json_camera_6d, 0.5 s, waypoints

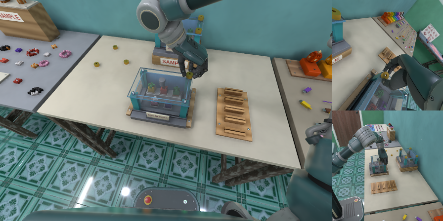R 83 -129 482, 0 55 84, 100 3 -2, 19, tips 15 29 125, 24 63 125, 6 63 125, -10 41 61, -21 40 55. Base. Head 2 57. Camera 455, 0 -55 -84
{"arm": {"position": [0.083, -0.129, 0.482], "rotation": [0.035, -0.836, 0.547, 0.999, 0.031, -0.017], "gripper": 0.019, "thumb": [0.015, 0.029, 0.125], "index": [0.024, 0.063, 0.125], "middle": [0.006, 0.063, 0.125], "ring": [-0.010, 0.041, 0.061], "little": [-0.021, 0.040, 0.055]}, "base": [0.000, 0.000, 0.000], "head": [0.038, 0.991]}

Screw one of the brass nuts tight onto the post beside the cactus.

{"arm": {"position": [0.083, -0.130, 0.480], "rotation": [-0.441, -0.750, 0.493, 0.897, -0.367, 0.245], "gripper": 0.029, "thumb": [0.015, 0.023, 0.125], "index": [0.023, 0.068, 0.125], "middle": [0.006, 0.068, 0.125], "ring": [-0.010, 0.041, 0.060], "little": [-0.021, 0.040, 0.054]}, "base": [0.000, 0.000, 0.000], "head": [0.036, 0.991]}
